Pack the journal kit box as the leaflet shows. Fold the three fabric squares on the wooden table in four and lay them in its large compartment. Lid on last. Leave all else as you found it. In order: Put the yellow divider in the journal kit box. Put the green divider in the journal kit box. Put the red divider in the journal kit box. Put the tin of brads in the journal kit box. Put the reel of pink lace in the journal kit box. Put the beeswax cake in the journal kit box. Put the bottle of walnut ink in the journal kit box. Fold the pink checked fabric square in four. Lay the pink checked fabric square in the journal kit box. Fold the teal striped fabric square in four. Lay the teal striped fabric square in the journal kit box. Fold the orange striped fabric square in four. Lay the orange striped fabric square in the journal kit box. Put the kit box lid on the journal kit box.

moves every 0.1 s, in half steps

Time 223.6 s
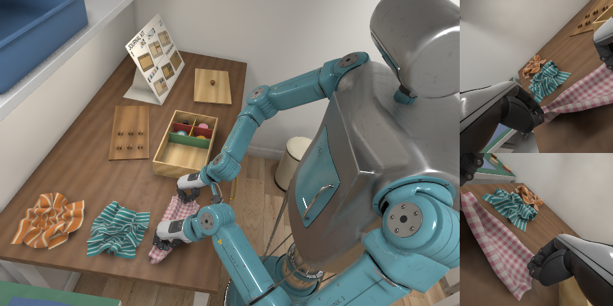C544 R490706398500600501403500523000t514545622i523553626m504551625e545638457 L483693351497600500599503490000t515455622i520444625m504446623e553653289

R500506500
R500502500
hold
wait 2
R500502500m500500499
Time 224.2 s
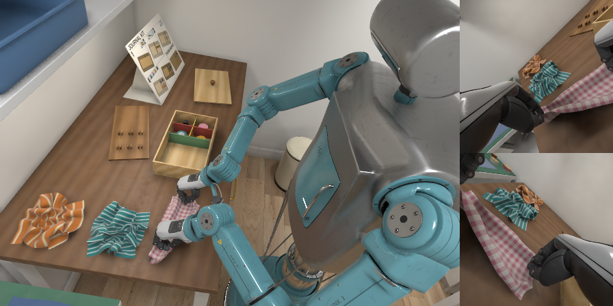C544 R490706398500600500403500523000t514545622i523552626m504551626e545638457 L483693350497600500599503490000t515455622i520444625m504446623e553653289

R500504500
R500506500
R500510500499502501500m500499500
R500512500
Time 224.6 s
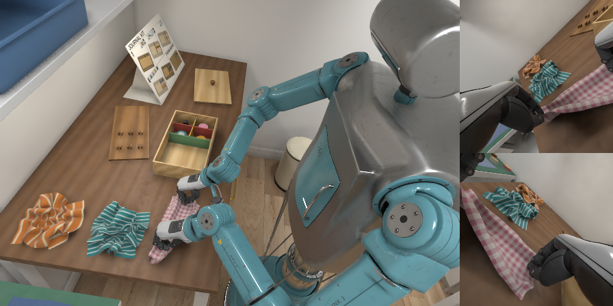C544 R490708398500600500403500523000t514545622i523552626m504551625e545639456 L483693350497600500599503490000t515455622i520444625m504446623e553653289

R500512500
R500510500
R500508500
R500506500499500499500t501502500i499497499m500499500
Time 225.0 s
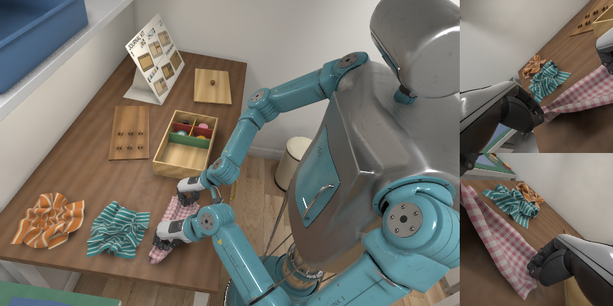C544 R490710398499600500403499524000t514545622i523552626m504551625e546640456 L483693350497600500599503490000t515455622i520444625m504446623e553653289

Rt502512496i498491496m501496498e494496500
R500500500500500500500t503520491i497485493m501493496
Rt504520491i497484493m501493496e504504498
Rt504519491i498485493
